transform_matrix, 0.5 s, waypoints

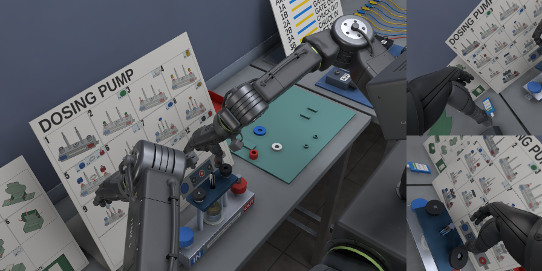R 493 15 177, -4 -2 -100, 90 43 -4, 42, tips 7 12 104, 20 67 105, 5 67 105, -8 34 55, -18 32 50. L 440 278 301, 0 0 -100, -100 0 0, 81, tips 13 10 103, 18 -89 104, 3 -90 105, -11 -90 102, -24 -88 86. Base. Camera -8 587 934, 50 -56 -66, -76 -65 -2
right matrix: -0.434 0.900 -0.042 0.493 0.901 0.433 -0.016 0.015 0.003 -0.045 -0.999 0.177; gripper: 0.042; thumb: 0.007 0.012 0.104; index: 0.020 0.067 0.105; middle: 0.005 0.067 0.105; ring: -0.008 0.034 0.055; little: -0.018 0.032 0.050
left matrix: 0.000 -1.000 -0.004 0.440 -1.000 0.000 -0.001 0.278 0.001 0.004 -1.000 0.301; gripper: 0.081; thumb: 0.013 0.010 0.103; index: 0.018 -0.089 0.104; middle: 0.003 -0.090 0.105; ring: -0.011 -0.090 0.102; little: -0.024 -0.088 0.086
base: 0.000 0.000 0.000

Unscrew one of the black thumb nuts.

right matrix: -0.432 0.901 -0.037 0.458 0.902 0.432 -0.015 0.001 0.002 -0.040 -0.999 0.179; thumb: 0.013 0.013 0.105; middle: 0.005 0.068 0.105; little: -0.018 0.032 0.049
left matrix: 0.000 -1.000 -0.002 0.438 -1.000 0.000 -0.001 0.278 0.001 0.002 -1.000 0.302
